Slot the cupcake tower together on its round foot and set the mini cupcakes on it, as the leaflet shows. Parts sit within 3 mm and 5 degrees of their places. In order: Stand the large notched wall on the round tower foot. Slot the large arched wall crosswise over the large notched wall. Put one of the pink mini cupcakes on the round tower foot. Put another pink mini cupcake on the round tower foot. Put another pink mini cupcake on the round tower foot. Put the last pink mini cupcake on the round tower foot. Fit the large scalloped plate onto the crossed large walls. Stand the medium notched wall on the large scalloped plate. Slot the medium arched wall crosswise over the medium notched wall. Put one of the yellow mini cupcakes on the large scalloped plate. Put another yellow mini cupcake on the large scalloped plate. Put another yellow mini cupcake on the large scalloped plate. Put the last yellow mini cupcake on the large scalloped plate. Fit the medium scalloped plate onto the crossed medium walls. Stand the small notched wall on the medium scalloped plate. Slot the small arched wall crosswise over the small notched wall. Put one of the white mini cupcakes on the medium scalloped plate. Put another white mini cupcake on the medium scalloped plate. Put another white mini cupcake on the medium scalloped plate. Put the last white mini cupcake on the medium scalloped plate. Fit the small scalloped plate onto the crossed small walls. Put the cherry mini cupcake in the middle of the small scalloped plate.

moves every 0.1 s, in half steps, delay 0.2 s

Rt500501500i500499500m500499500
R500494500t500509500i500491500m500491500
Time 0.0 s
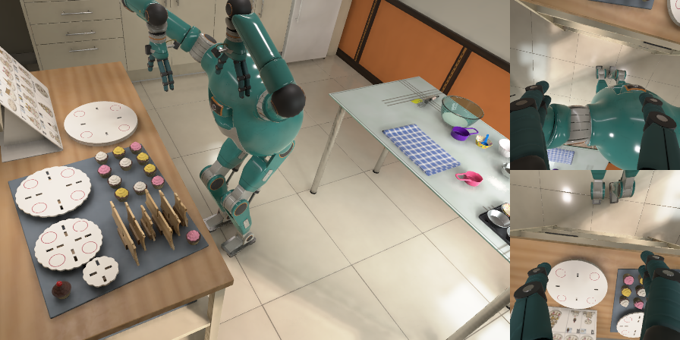C544 R432696569500600500562500421126t500425646i512574647m488574647e397652634 L499664524500600501439500579126t500575645i512426647m488426647e538642472

R500486500t500512500i500488500m500488500
R500486500t500511500i500489500m500489500
Rt500508499i500490499m500490499
Rt500506500i500489500m500489500
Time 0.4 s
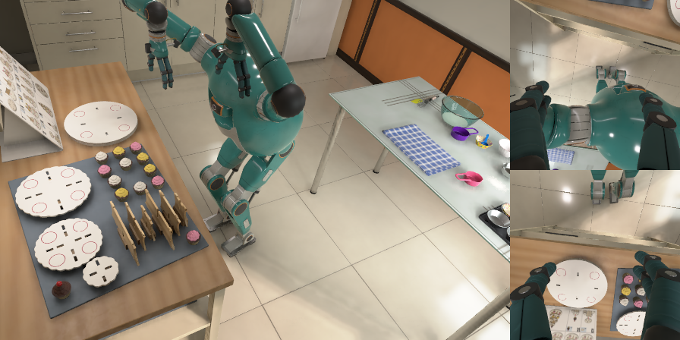C544 R432694569500600500562500421111t500435646i512563647m488563647e397652634 L499664524500600501439500579126t500575645i512426647m488426647e538642472

Rt500506500i500489500m500489500
Rt500506500i500488500m500488500
R500498500t500507500i500489500m500489500 L500498500
R502486501t500508500i500489500m500489500e487514484 L502488501e493492499
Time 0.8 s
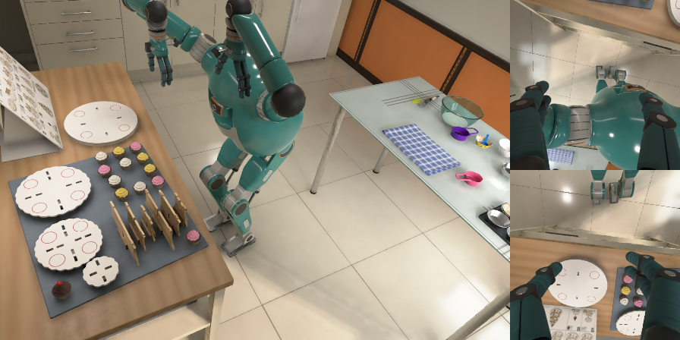C544 R432693569500600500562500421090t500443646i512551647m488551647e397651634 L499664524500600501439500579126t500575645i512426647m488426647e538642472

R502468501499500502500t500509500i500488500m500488500e477520471 L503470503499500502500e497476500
R500456500t500509500i500488500m500488500e480512468 L503456503e506458505
R502454501t500509500i500488500m500488500e489502470 L503452503e509454508
R500460500t500508500i500488500m500488500e493500474 L500458500e506458505
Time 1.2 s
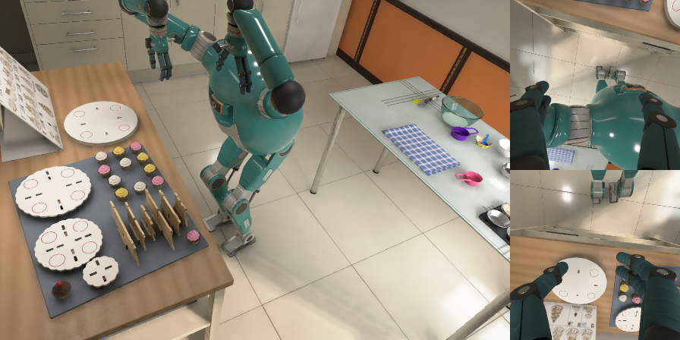C544 R432688569500600499562500421067t500453646i512537647m488537647e395654631 L499659524500600500439500579126t500575645i512426647m488426647e537640472

R498474499t500511500i500487500m500487500e495506478 L497474497e506468502
R497494497501500498500t500512500i500487500m500487500e494518479 L494492495501500498500
Rt500512500i500494500m500494500e494520485
Rt500513500i500495500m500495500 L498502499
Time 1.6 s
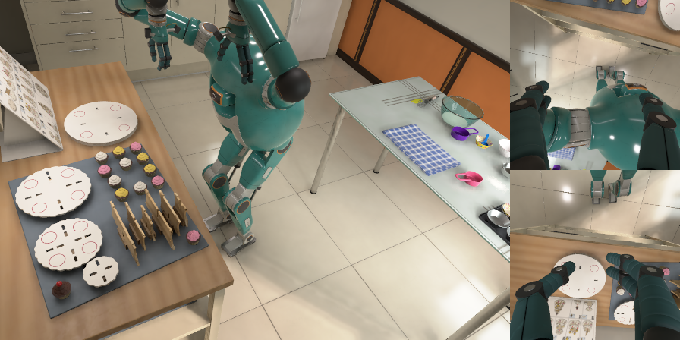C544 R432681569500600499562500421041t500464646i512522647m488522647e393654626 L499651524500600500439500579126t500575645i512426647m488426647e539631473

Rt500513500
Rt500503499i500495499m500495499
Rt500509496i500491497m500491497
Rt500504500i500499500m500499500 L500500497500498500500t500496500i500504500m500504500
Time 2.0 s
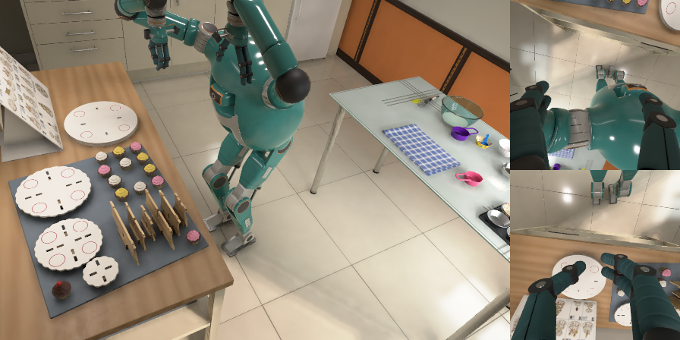C544 R432682569500600500562500421019t500480646i512516647m488516647e392657624 L499652524500600501439500579126t500575645i512426647m488426647e539631473

Rt500506499i500498499m500498499 L503510487500488500500t500488500i500512500m500512500
Rt500509497i500495498m500495498 L507520472500478500500t500488500i500512500m500512500
Rt500500501i500503501m500503501 L511528462500470500500t500490500i500511500m500511500
Rt500497502 L512532458500466500500t500493500i500511500m500511500
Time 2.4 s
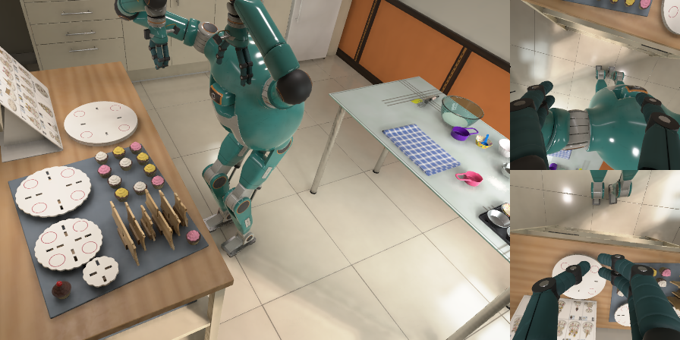C544 R432682569500600500562500421009t500485644i512512646m488512646e392656624 L499654522500600501434500575115t500567646i512434647m488434647e540632472

L510534456500464500500t500494500i500511500m500511500
L510534456498462499500t500495500i500511500m500511500
L510532456498462499500t500494500i500511500m500511500
L510532456499464502500t500493500i500511500m500511500
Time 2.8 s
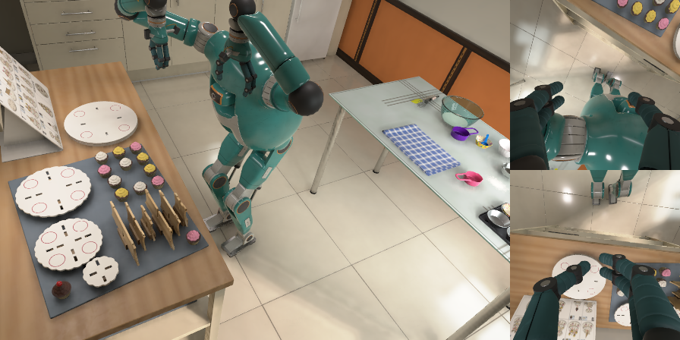C544 R432682569500600500562500421013t500484645i512514647m488514647e392656624 L501661513500600501417500556092t500557646i512448647m488448647e549637469

L510534456499464502500t500492500i500510500m500510500
L510534456500464500500t500491500i500505500m500505500
L512532458500464500500t500491500i500503500m500503500
L512532458498464499500t500491500
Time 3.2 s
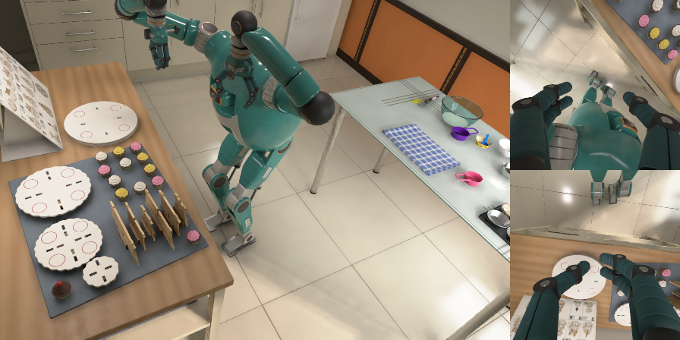C544 R432682569500600500562500421013t500484646i512515647m488515647e392656624 L503667505500600501406500535074t500551646i512459647m488459647e558643468

L510534456498464499500t500498499i500506499m500506499
L510534456500464500500t500498500i500501500m500501500
L510532456499462502500t500494499i500504499m500504499
L512532458497462500500t500498500i500498500m500498500
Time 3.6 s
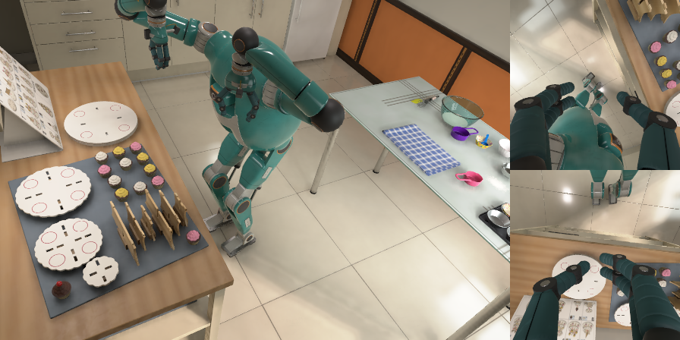C544 R432682569500600500562500421013t500484646i512515647m488515647e392656624 L505675494500600501400500505060t500541646i512464646m488464646e566648468

L512534458498464499500t500499500
L510534456500464500500
L510532456499464502500
L510532456499464502500
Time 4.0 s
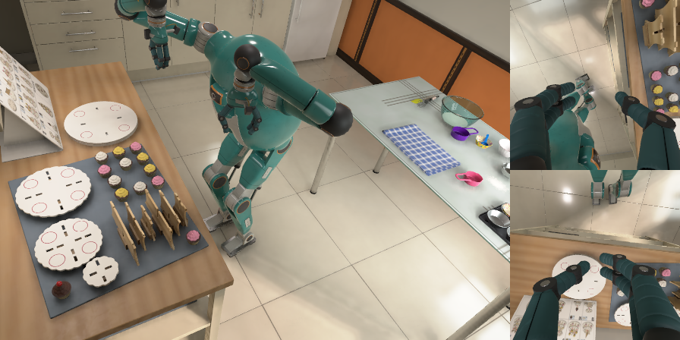C544 R432682569500600500562500421013t500484646i512515647m488515647e392656624 L507682485501600501403501478058t500539646i512463646m488463646e574652469

L510534456500464500500
L512532458498464499500
L509530464498468499500
L507524470500474500500
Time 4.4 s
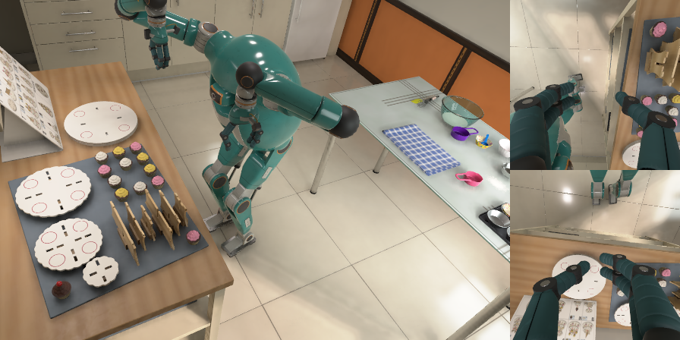C544 R432682569500600500562500421013t500484646i512515647m488515647e392656624 L510689476500600501412501452059t500539646i512462646m488462646e580655471

L504514483499486502500
L502504494
hold
L500498500500500500500
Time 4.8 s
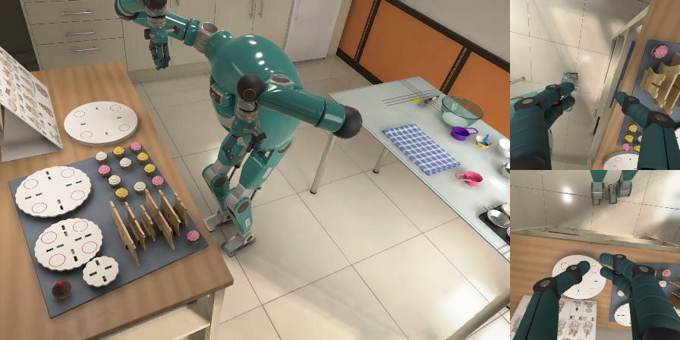C544 R432682569500600500562500421013t500484646i512515647m488515647e392656624 L511694470500600500421500439059t500539646i512462646m488462646e582656473

hold
R500500497
R499502492497504500500
R500506482493506499500
R500508472490510497500
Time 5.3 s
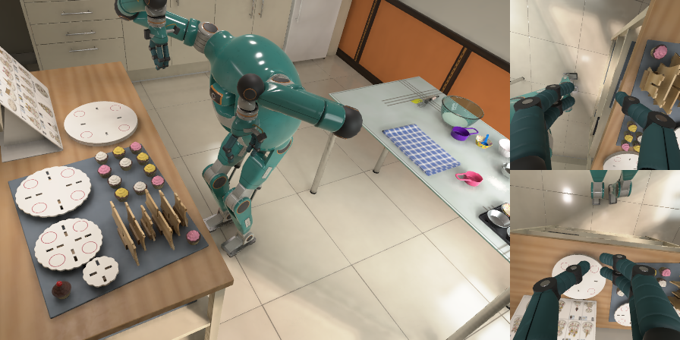C544 R432682569500600500561500421013t500484646i512515647m488515647e392656624 L511693470500600500421500439059t500539646i512462646m488462646e583656473

R498510462487514497500
R497512451483516496500e498504499
R496512442478518495500e498506499
R495512434475520495500e497508497
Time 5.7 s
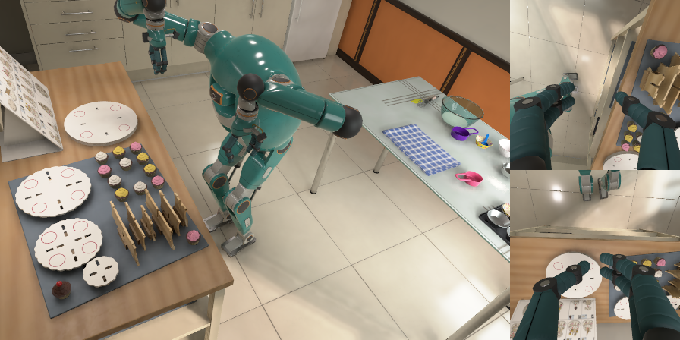C544 R432684562502600492554492416013t500484646i512515647m488515647e392658622 L511693470500600500421500439059t500539646i512462646m488462646e583656473

R493512427471522494500e498512493
R490512419468524494500e497514495
R486508410464524493500e498512493 L500500500
R483506405460524492500e498518490
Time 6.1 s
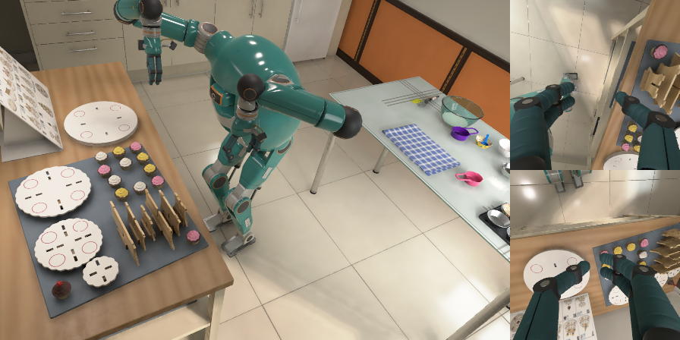C544 R430686546503596473540474412013t500484646i512515647m488515647e392659621 L511693470500600500421500439059t500539646i512462646m488462646e582656473

R479504402458522491500e495524493
R479496400455520491500e498516493
R479494400452520492500e498520490
R481488401450516492500e496522492
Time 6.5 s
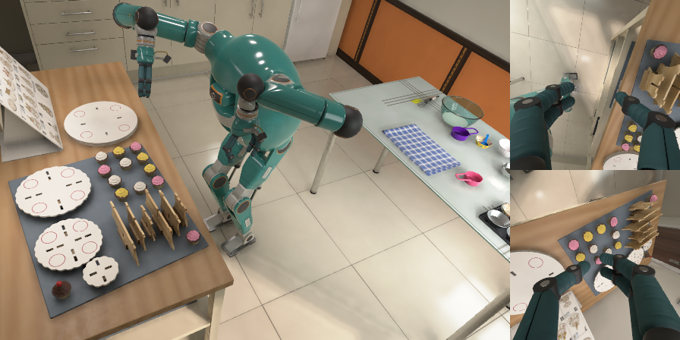C544 R426687525502584446523448418013t500484646i512515647m488515647e391663619 L511693470500600500421500439059t500539646i512462646m488462646e583655473

R484482406448510491500e498524490
R490480411448506491500e498524490
R498476421448500493500e499526489
R508478431448492493500e498530490
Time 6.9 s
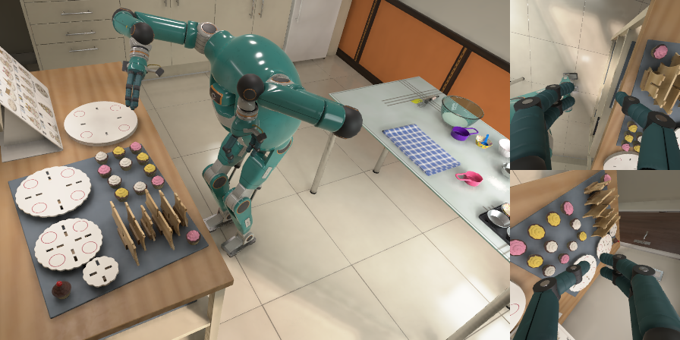C544 R423683504500560420511421440014t500484646i512515647m488515647e391667616 L511693470500600500421500439059t500539646i512462646m488462646e582655473

R516476443451484496500e498530493
R522476458452478504500e498528496
R522470474453474516500e497520503
R520474491456468528500e495518512
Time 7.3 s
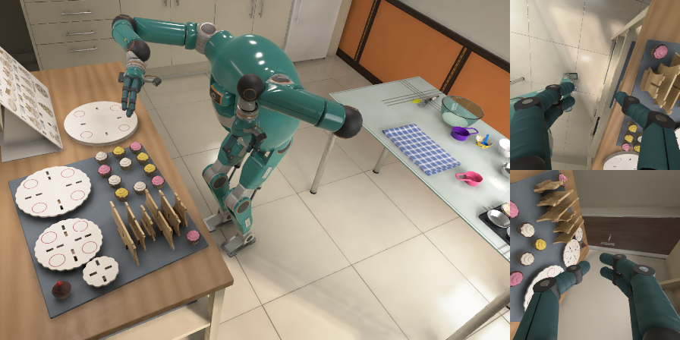C544 R425677489508528404511404473014t500484646i512515647m488515647e391672614 L511693470500600500421500439059t500539646i512462646m488462646e583655473

R516474508456466544500e495514519
R515480523456464557500e495508525
R523492532460462561500e495502525
R539498538466458560500e499494514
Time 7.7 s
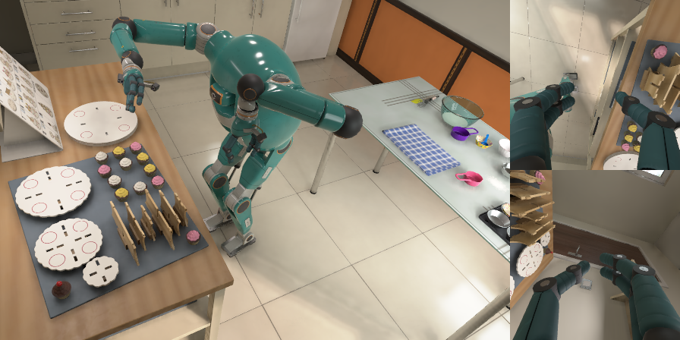C544 R430671489528501404537408510014t500484646i512515647m488515647e390675615 L511693470500600500421500439059t500539646i512462646m488462646e583655473

R556510539476452558500e500488503
R571514540484448554500e503480490
R576528540495446550500e506476477
R572534539504446548500e511466465
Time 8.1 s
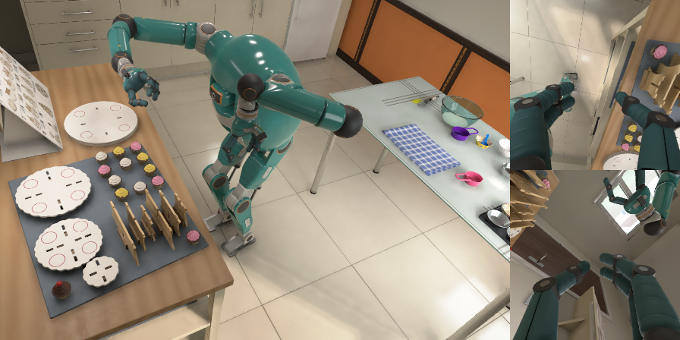C544 R440672497558499419563437546014t500484646i512515647m488515647e390674618 L511693470500600500421500439059t500539646i512462646m488462646e583655473

R558546540514450548500e513462462
R539556540520456551500e514466465
R518562541526464553500e514470467
R497562539528472554500e516468469
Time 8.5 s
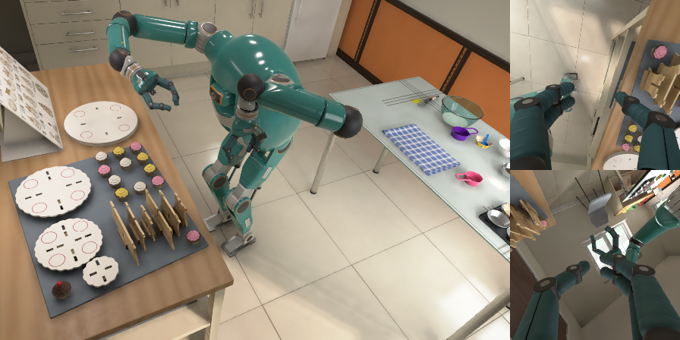C544 R454681507580527446560456567014t500484646i512515647m488515647e392668612 L511693470500600500421500439059t500539646i512462646m488462646e583655473

R478558533529478555500e517466470
R463552532531484554500e519464471
R451544527529492553500e516470477
R446532525528496551500e518468478
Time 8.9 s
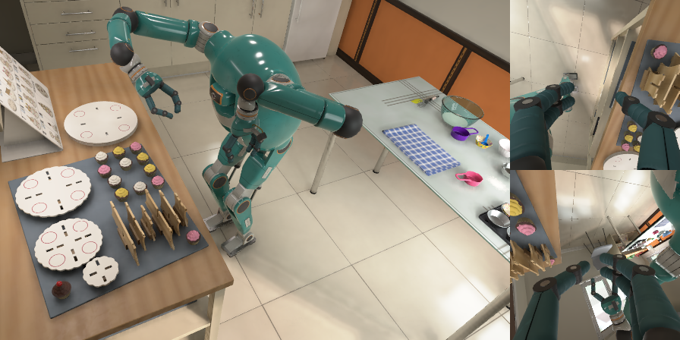C544 R452695515569566471562466571014t500484646i512515647m488515647e395662606 L511694470500600500421500439059t500539646i512462646m488462646e583655473

R441524521526500547500e518470478
R441512518523502545500e517474483
R442506517521504541500e515482482
R449496515518506538500e514480486
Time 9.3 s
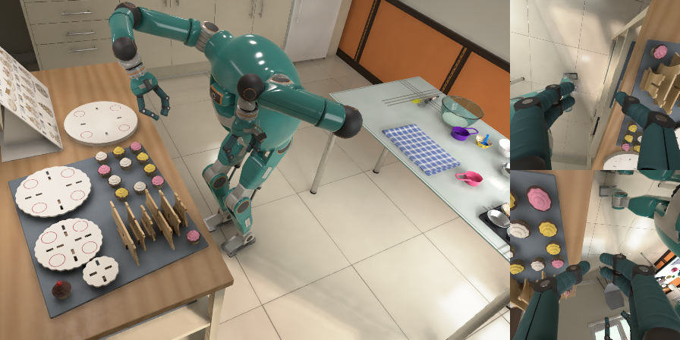C544 R439702521541590488571477567014t500484646i512515647m488515647e398655601 L511694470500600500421500439059t500539646i512462646m488462646e583655473

R454496514514508533500e512482489
R460494511511508527500e510484490
R467492509509506523500e509488492
R476494506507504516500
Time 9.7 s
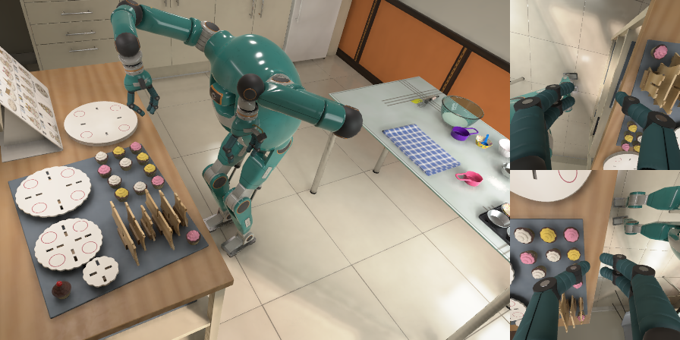C544 R427702524516599498579488561014t500484646i512515647m488515647e401651598 L511693470500600500421500439059t500539646i512462646m488462646e583655473

R483496504505504512500
R492494501
hold
R500500500
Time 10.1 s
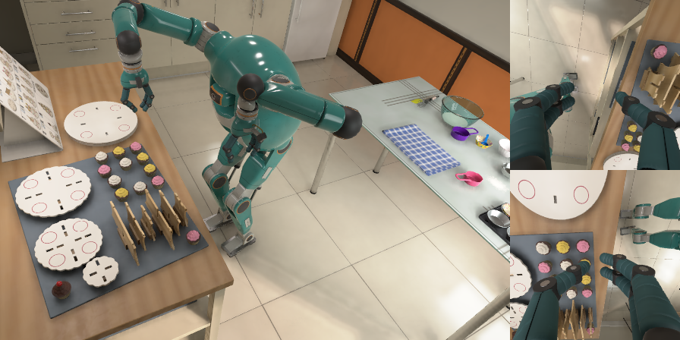C544 R422701526504600503582495558014t500484646i512515647m488515647e402649597 L511693470500600500421500439059t500539646i512462646m488462646e582656473

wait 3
B501502500
B502506500
B503510500
B504514499
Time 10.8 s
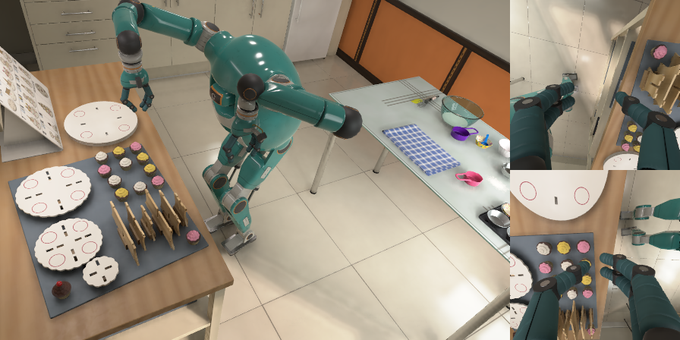C544 R422700525504600503582495558014t500484646i512515647m488515647e403649597 L511693470500600500421500439059t500539646i512462646m488462646e582656472

B506518499
B507521499
B508524500
B509526500
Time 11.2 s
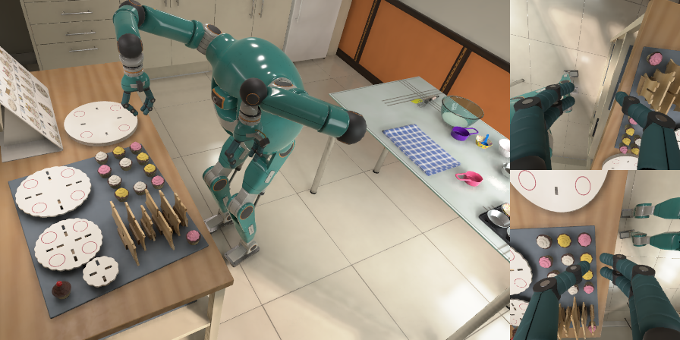C544 R424700519504600503582495558014t500484646i512515647m488515647e405649591 L513693464500600500420500439059t500539646i512462646m488462646e584656467

B510529499
B510532499
B511534499
B512536499
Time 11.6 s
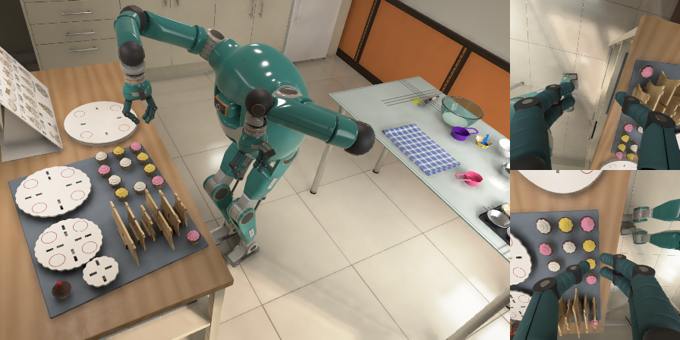C544 R428701508504600503582495557014t500484646i512515647m488515647e409649580 L517693452500600500420500440059t500539646i512462646m488462646e588656456

B512537499
B512538499
B513539499
B513539499
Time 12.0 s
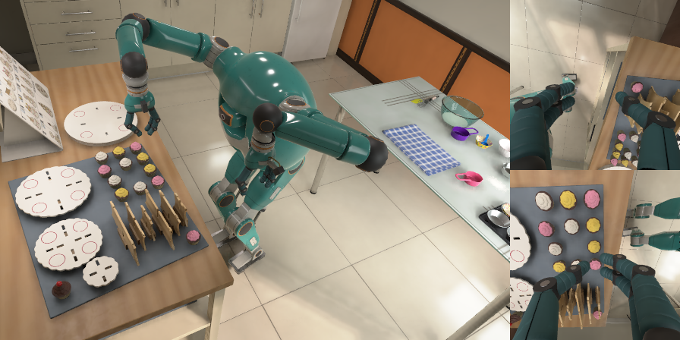C544 R434701492504600503582495557014t500484646i512515647m488515647e414649566 L522693436500600500420500440059t500539646i512462646m488462646e593656440

B513539499
B513539499
B513538499
R500500500 B512537499
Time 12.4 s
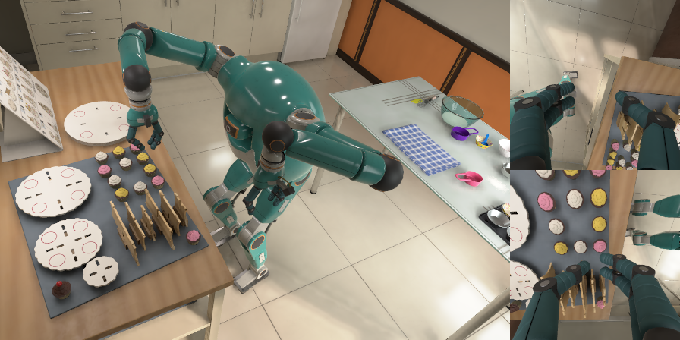C544 R439701476504600503582495557014t500484646i512515647m488515647e420649549 L527693420500600500420500440059t500539646i512462646m488462646e598656423

B511535499
B511533499
B511531499
B510529499
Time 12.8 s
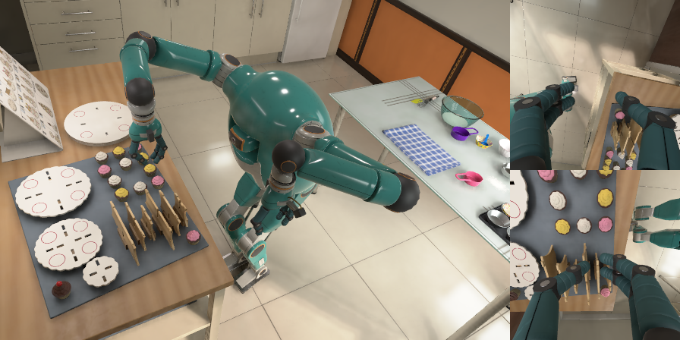C544 R445701460504600503582495557014t500484646i512515647m488515647e425649534 L533693404500600500420500440059t500539646i512462646m488462646e604656407

B508526499
B507523499
B506520499
B506517499
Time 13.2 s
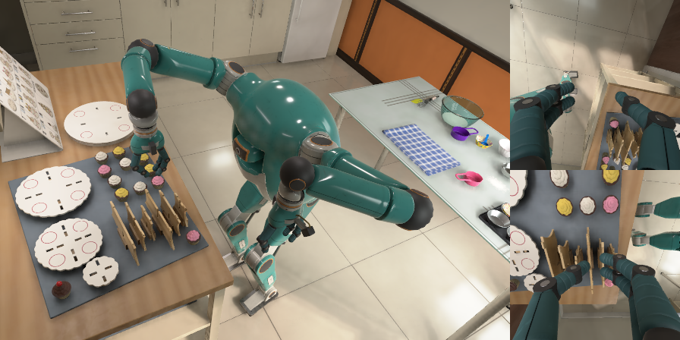C544 R448701450504600503582495556014t500484646i512515647m488515647e429649521 L536694393500600500420500440059t500539646i512462646m488462646e607656394

B505513500
B503509500
B501505500
hold
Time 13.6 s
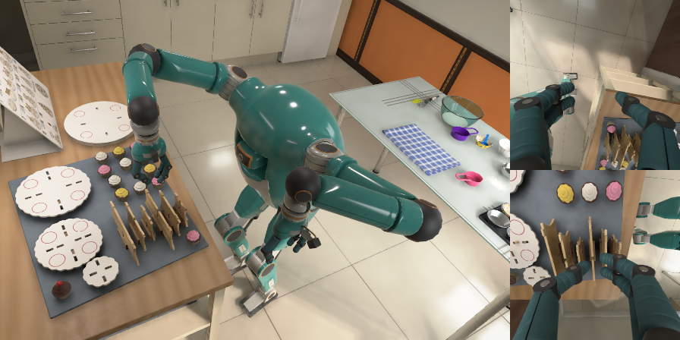C544 R450701442504600503582495556014t500484646i512515647m488515647e432649514 L538694385500600500420500441059t500539646i512462646m488462646e610656387

hold
hold
hold
hold
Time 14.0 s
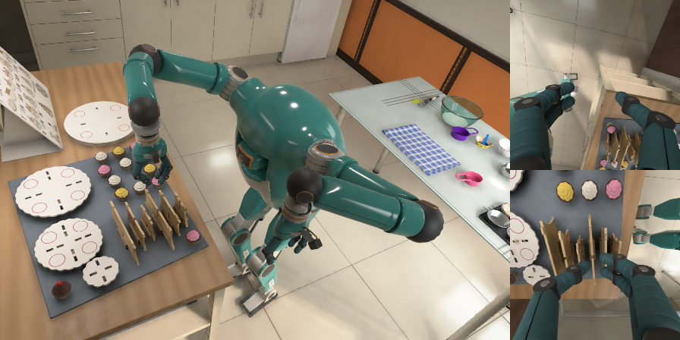C544 R451701442504600503583495556014t500484646i512515647m488515647e433649513 L539693385500600500420500441059t500539646i512462646m488462646e610656386

hold
hold
R497520500
R494544501
R493564502
